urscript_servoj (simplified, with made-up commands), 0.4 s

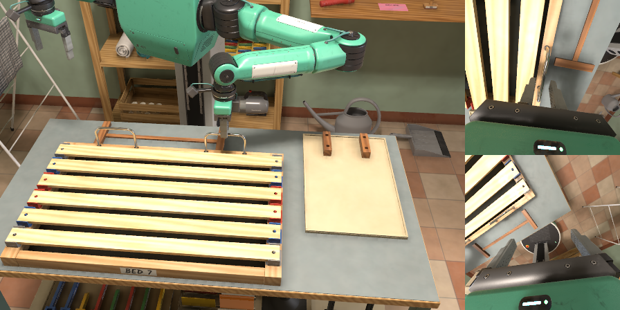R joints 115 36 -89 110 -66 98 -104, 487 -120 321, 0 0 -100, 0 -100 0, 110. L joints 80 87 -78 135 -90 91 -19, 377 386 128, 0 0 -100, -92 -38 0, 28. Torso joints 593. Base. Camera 1377 935 1012, -67 -35 -65, -46 89 0
right: servoj([2.0020, 0.6322, -1.5517, 1.9171, -1.1479, 1.7057, -1.8233])
right: rq_move(0)
left: servoj([1.3890, 1.5120, -1.3679, 2.3601, -1.5704, 1.5920, -0.3340])
left: rq_move(191)
set_torso([0.593])
set_base([0.000, 0.000, 0.0000])

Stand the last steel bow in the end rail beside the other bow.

left: servoj([1.4906, 1.4891, -1.2411, 2.3362, -1.4075, 1.7536, -0.3206])
set_base([0.000, 0.000, -0.0001])
